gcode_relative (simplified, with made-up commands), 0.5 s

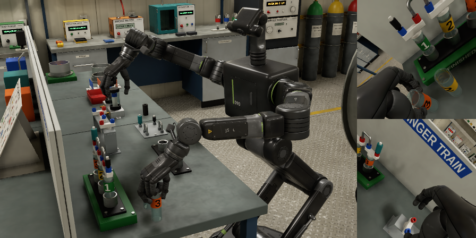R 553 -203 256, 0 0 -100, 100 0 0, 56, tips 15 11 124, 24 82 125, 6 82 125, -10 41 66, -21 39 59. L 660 281 81, 0 0 -100, -98 18 0, 27, tips 15 -23 125, 24 -65 126, 7 -65 126, -10 -41 66, -21 -39 60. Base. Camera 1111 1178 706, -48 -80 -36, -85 52 -3

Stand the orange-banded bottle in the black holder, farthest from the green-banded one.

T1 G91 G1 X0.4 Y0.1 Z0.1 A0.0 B0.0 C0.0 S57.0
T2 G91 G1 X-30.2 Y-16.1 Z33.0 A0.0 B0.0 C0.0 S10.0
T2 M100 (thumb) 1.4 -13.5 -2.7
T2 M100 (index) -1.1 8.2 -1.9
T2 M100 (middle) -0.2 1.8 -1.7
T2 M100 (ring) 0.1 0.3 -3.1
T2 M100 (little) 0.8 0.0 -3.6
